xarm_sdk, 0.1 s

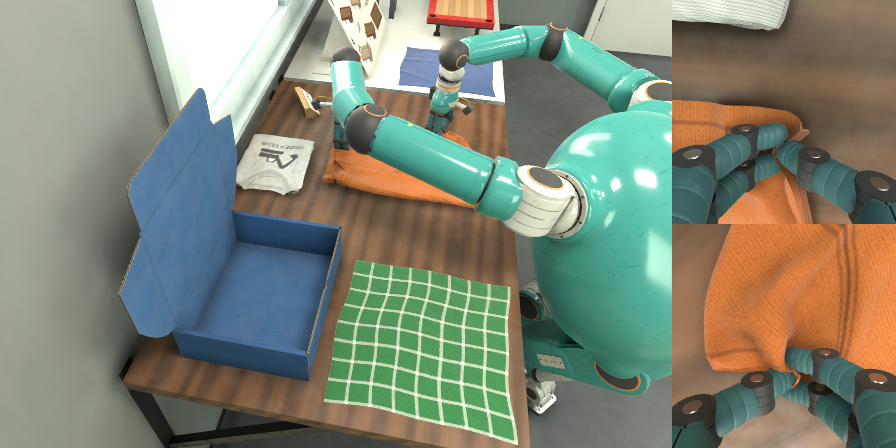R 507 -20 16, 0 0 -100, -15 99 0, 0, tips 0 -1 140, 12 7 144, -12 4 144. L 646 206 16, 1 0 -100, 66 -75 0, 0, tips 0 4 141, 12 -6 144, -12 -8 145. Base. Camera -168 923 825, 53 -45 -72, -64 -77 1
right.set_servo_cartesian([507.3, -20.5, 15.6, 180.0, -0.2, -171.5])
right.set_gripper_position(0)
right.move_thumb(0.0, -1.4, 140.1)
right.move_index(11.5, 7.0, 144.2)
right.move_middle(-11.5, 4.3, 143.8)
left.set_servo_cartesian([645.7, 205.7, 16.0, 179.8, -0.2, 41.0])
left.set_gripper_position(0)
left.move_thumb(0.0, 3.8, 140.8)
left.move_index(11.5, -5.7, 144.2)
left.move_middle(-11.5, -7.7, 144.7)
base.move(0.0, 0.0, 0.0)

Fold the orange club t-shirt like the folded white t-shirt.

right.set_servo_cartesian([509.0, -23.7, 18.7, 180.0, -0.3, -171.5])
right.move_thumb(0.0, 18.0, 126.9)
right.move_index(11.5, -13.8, 133.2)
right.move_middle(-11.5, -14.5, 133.6)
left.set_servo_cartesian([645.7, 205.7, 15.5, 179.8, -0.3, 41.0])
left.move_thumb(0.0, -17.3, 127.2)
left.move_index(11.5, 14.1, 133.2)
left.move_middle(-11.5, 12.6, 134.0)
base.move(0.1, 0.1, 0.0)
